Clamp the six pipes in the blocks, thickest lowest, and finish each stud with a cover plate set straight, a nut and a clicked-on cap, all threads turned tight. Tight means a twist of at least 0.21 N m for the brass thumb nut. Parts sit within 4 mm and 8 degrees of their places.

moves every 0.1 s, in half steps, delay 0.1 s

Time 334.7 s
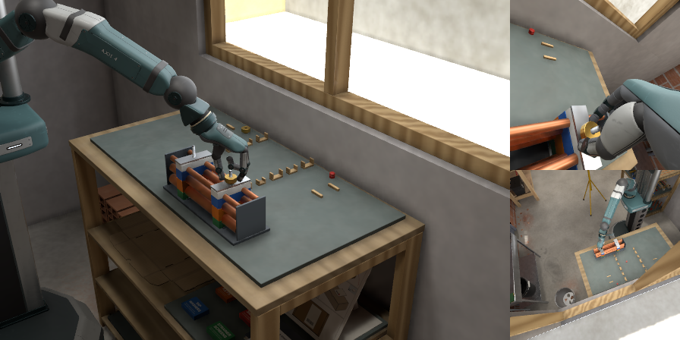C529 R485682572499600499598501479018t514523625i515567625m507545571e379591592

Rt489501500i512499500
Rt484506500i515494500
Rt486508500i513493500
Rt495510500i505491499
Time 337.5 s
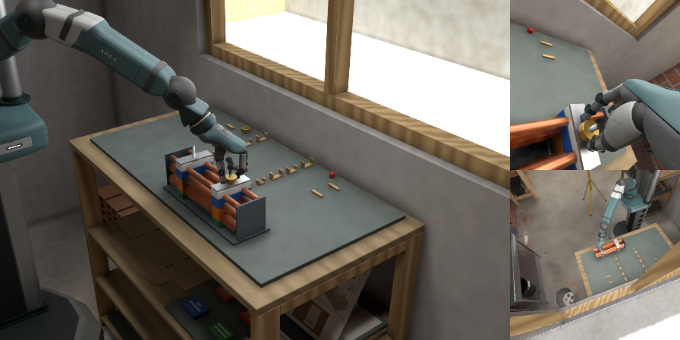C529 R485682571499600500598501479004t501532625i530557625m507545571e379591592

Rt514511498i492489495
Rt515512497
Rt515513496i492489494
Rt516514495i493488494
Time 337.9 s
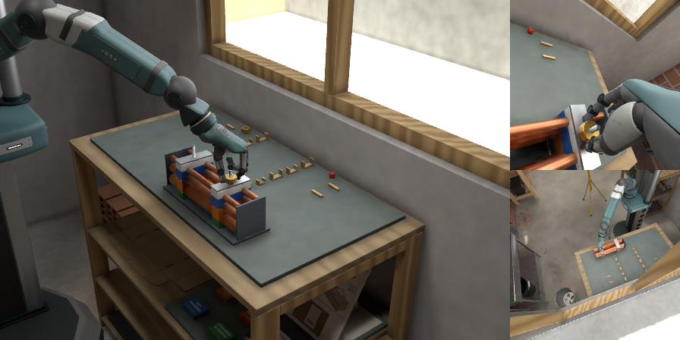C529 R485682571499600499598501479008t503529624i526559625m507545571e379591592

Rt516515495
Rt516516496i495487495
hold
Rt511497501i496505501
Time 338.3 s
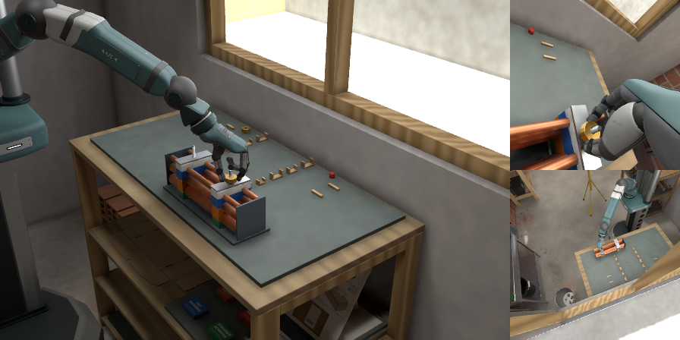C529 R485682572499600499598501479012t505527623i518562625m507545571e379591592

Rt510494500i498507500
Rt507495500i500506500
Rt495498500i506503500
Rt487502500i512498500
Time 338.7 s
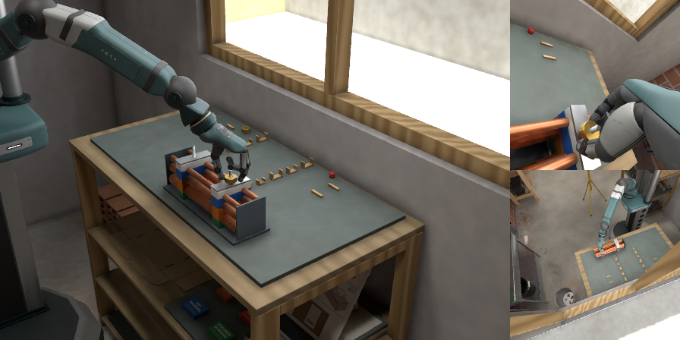C529 R485682571499600499598501479020t515521624i516569625m507545571e379591592

Rt484507500i516493500
Rt488509500i512491500
Rt497511500i503490499
Rt507514500i494486497
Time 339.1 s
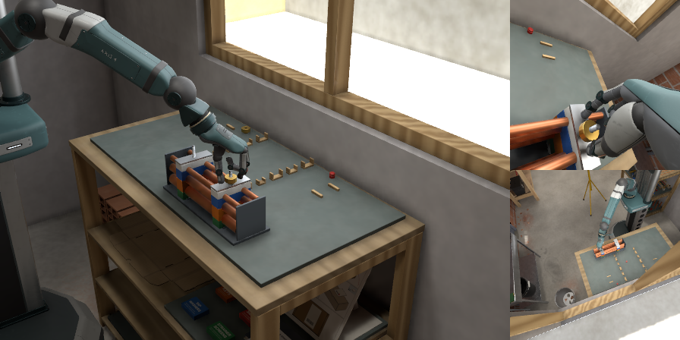C529 R485682571499600500598501479011t498527624i533562626m507545571e379591592

Rt513516498i491484494
Rt515510499i493488496
hold
Rt515510498i493489495
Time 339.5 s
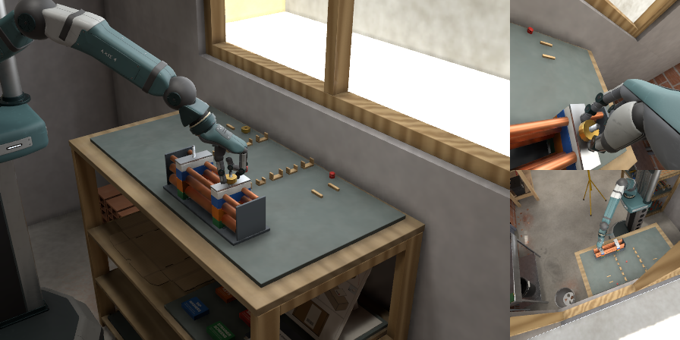C529 R485682571499600500598501479005t501531625i530557625m507545571e379591592

Rt514512497i492489494
Rt514513496i492489494
Rt514514496i492489495
Rt514515495i493489495
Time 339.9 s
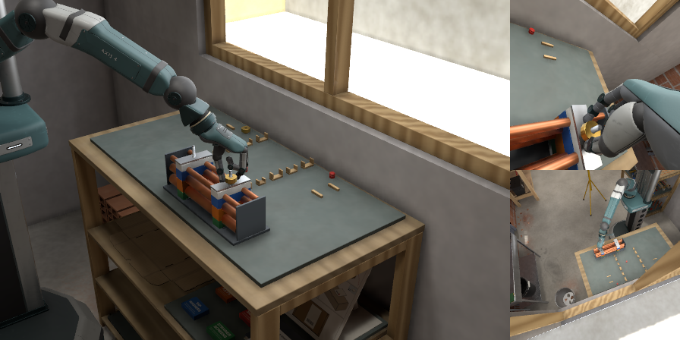C529 R485682572499600499598501479009t505528624i525559625m507545571e379591592

Rt515516495
R499498489i497487495
R497498495t508499500i496503500
R498498496t508496500i497506500
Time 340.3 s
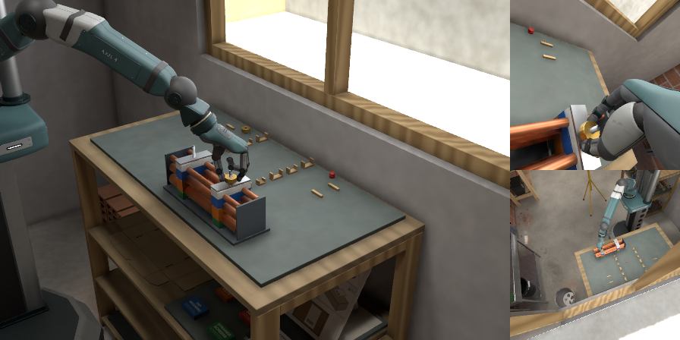C529 R485682571499600499598501479013t508525624i518562625m507545571e379591592

Rt507495500i498507500
Rt498497500i503504500
Rt490500500i510500500
Rt484505500i515495500
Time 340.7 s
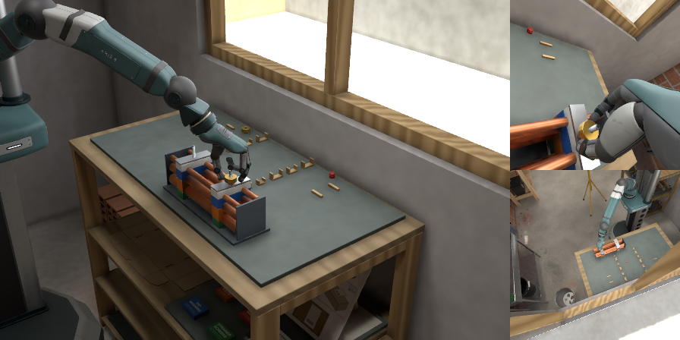C529 R485682571499600499598501479021t513521624i517569625m507545571e379591592

Rt485508500i514492500
Rt493510500i507491499
Rt504513500i498488498
Rt511516499i491484496
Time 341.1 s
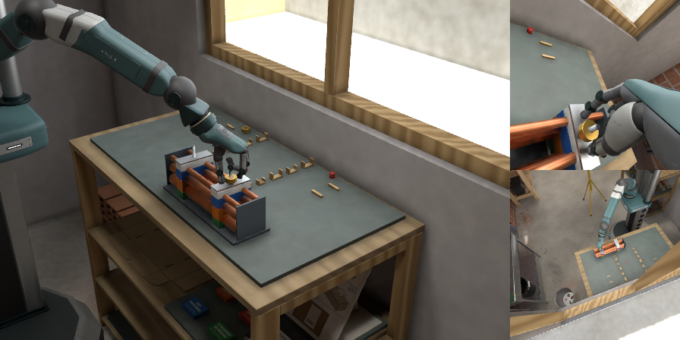C529 R485682571499600499598501479009t498529624i532561625m507545571e379591592

Rt515511499i492487496
hold
R500500500
Rt513511498i493489495
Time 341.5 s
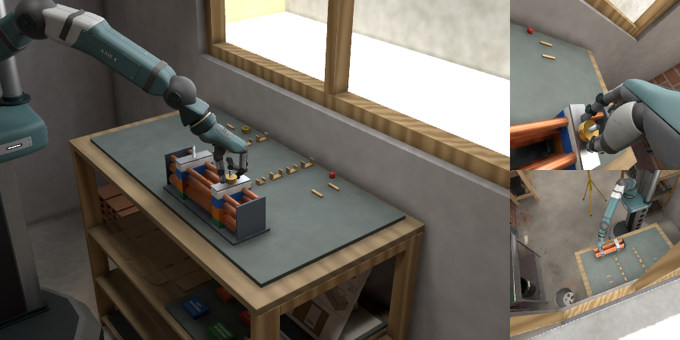C529 R485682571499600499598501479006t502530625i529557625m507545571e379591592

Rt513512498
Ri493489495
Rt513514497i494489495
hold
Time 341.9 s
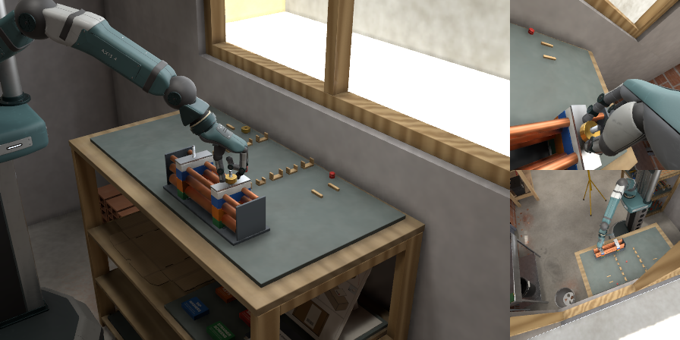C529 R485682572499600499598501479008t504528625i526559625m507545571e379591592

Rt513514497
Rt503499500i499503500
Rt502497500i501505500
Rt500496500i501507500
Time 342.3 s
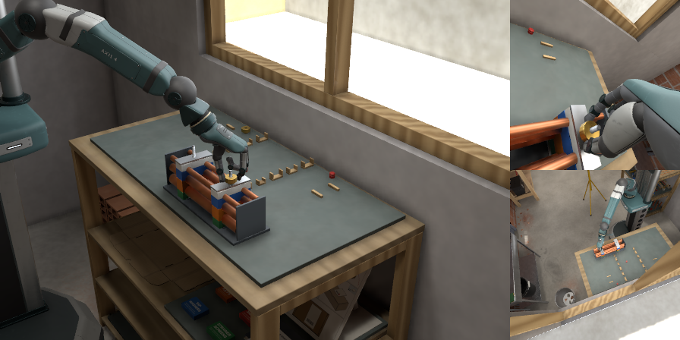C529 R485682571499600499598501479012t505526625i523562625m507545571e379591592

Rt499497500i503504500
Rt496500500i505501500
Rt493503500i507497500
Rt492505500i507495500
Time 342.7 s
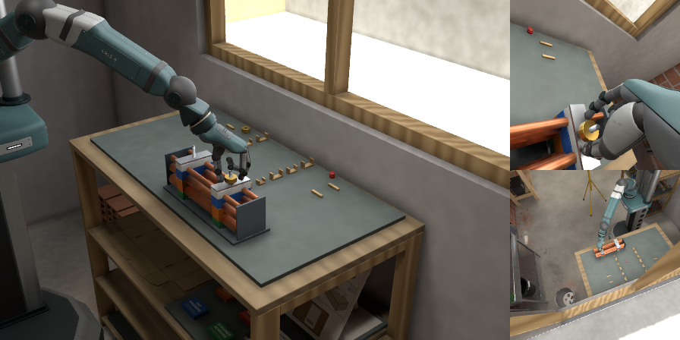C529 R485682571499600499598501479017t503523625i527566625m507545571e379591592

Rt496506500i504494500
Rt503510500i498491499
Rt510514499i492486497
Rt513516498i491484495
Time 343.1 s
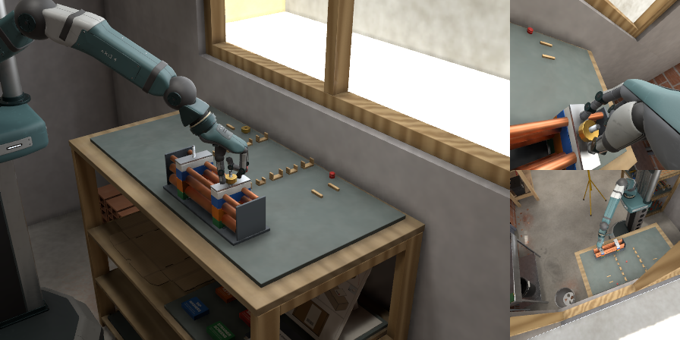C529 R485682571499600500598501479006t499531625i531558625m507545571e379591592

Rt514510499i493489496
hold
Rt514510499
hold
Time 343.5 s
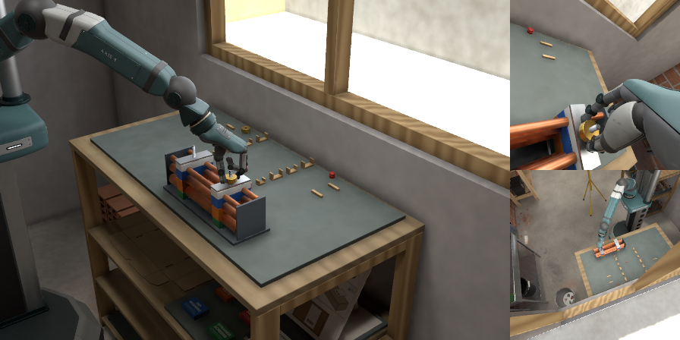C529 R485682571499600499598501479006t502530625i528557625m507545571e379591592

Rt512512498
hold
Rt512512498i494489495
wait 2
Rt507514498i496490496
Rt501506499i500498499
Rt496499499i504505500
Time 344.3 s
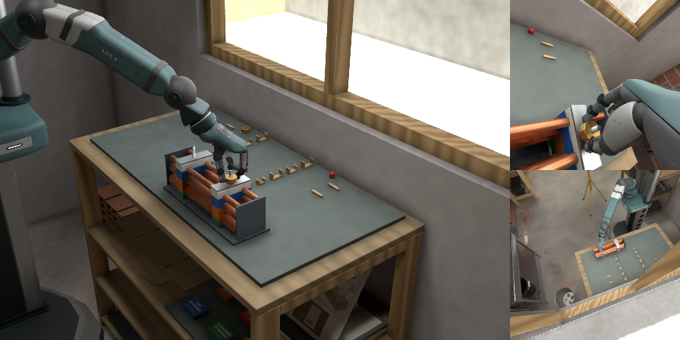C529 R485682572499600499598501479008t503528625i527558625m507545571e379591592

Rt497497500i503506500
Rt502495500i498508500
Rt509494500i492507500
Rt514494500i488506500
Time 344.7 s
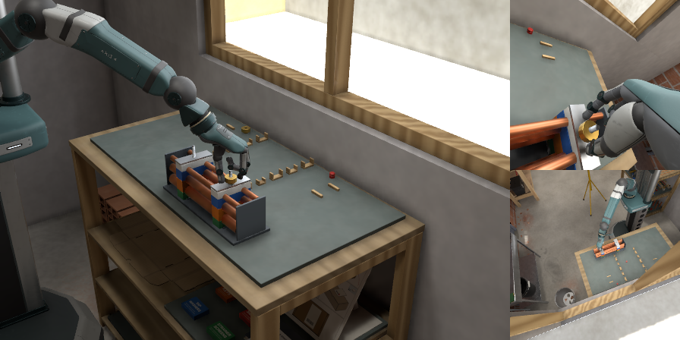C529 R485682571499600499598501479015t502525625i528565625m507545571e379591592

Rt499500500i501500500
Rt500501500i499501500m500499501
Rt505501500i495503501m499499504
hold
